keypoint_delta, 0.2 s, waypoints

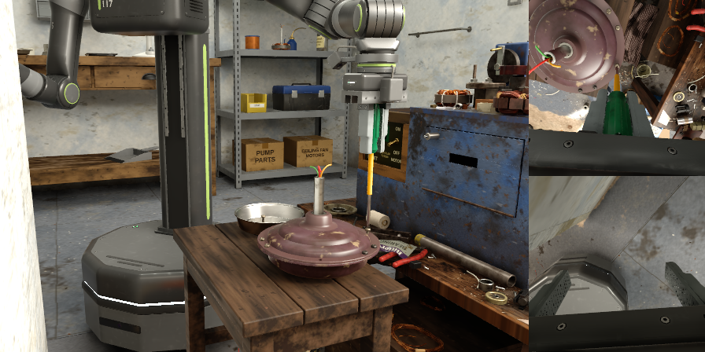R -678 154 1128, 0 100 0, -93 0 37, 110. L 184 117 805, 0 100 0, 81 0 58, 20. Camera 778, 0 21 98, 100 0 0

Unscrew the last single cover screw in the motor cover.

L499499500490501480516501522
